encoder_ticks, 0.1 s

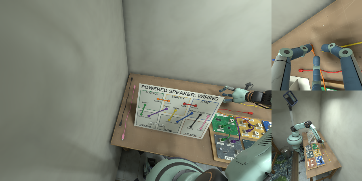R joints 40 55 87 64 47 52, 548 -277 74, 51 38 -77, -62 -47 -63, 26, tips 0 -21 147, 18 10 147, -18 10 147. Torso joints 316. Base. Camera 37 223 754, 53 11 -84, 20 -98 0
2509,2670,3034,2781,2579,2635,26,0,-21,147,18,10,147,-18,10,147,316,0,0,2048

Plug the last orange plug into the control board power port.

2510,2687,3032,2802,2575,2611,27,0,-21,146,19,11,147,-18,10,147,316,0,0,2048
